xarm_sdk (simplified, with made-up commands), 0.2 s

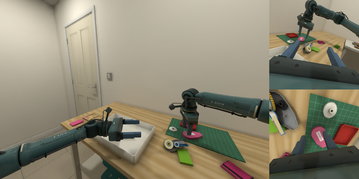R 539 -367 68, 12 -11 -99, 95 -26 14, 53. L 490 -74 135, -10 -99 1, -99 10 1, 85. Base. Camera 122 -12 389, 97 -13 -19, -13 -99 0
right.set_servo_cartesian([539.2, -367.2, 68.1, 171.9, 4.3, 74.0])
right.set_gripper_position(409)
left.set_servo_cartesian([489.8, -74.2, 134.7, 34.8, -89.3, 49.4])
left.set_gripper_position(657)
base.move(0.0, 0.0, 0.0)

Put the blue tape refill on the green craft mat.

right.set_servo_cartesian([523.0, -337.9, 82.4, 164.0, -0.3, 61.4])
left.set_servo_cartesian([489.9, -74.2, 134.6, 36.8, -89.3, 47.4])
base.move(-0.1, 0.2, 0.0)
